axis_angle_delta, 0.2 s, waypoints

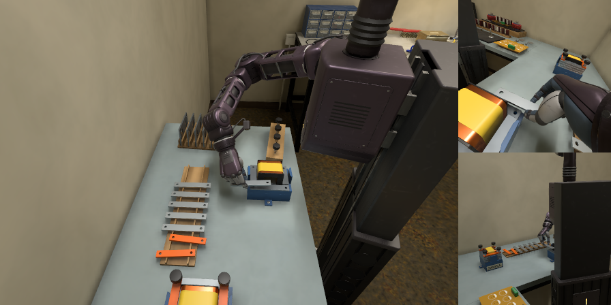R 250 60 85, -43 -11 -90, -32 95 3, 8, tips 12 25 104, 13 52 105, 6 38 52, -9 35 47, -18 35 43. Base. Camera 121 571 662, 25 -71 -66, -94 -34 1

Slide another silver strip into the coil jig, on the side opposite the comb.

position: -0.1 -0.3 -0.5; rotation: -0.55 0.72 0.41 1.2; gripper: 0.0; thumb: 0.2 1.6 -0.5; index: 0.2 -1.4 -0.5; middle: 0.0 0.0 0.1; ring: 0.0 0.0 0.0; little: 0.0 0.0 0.0
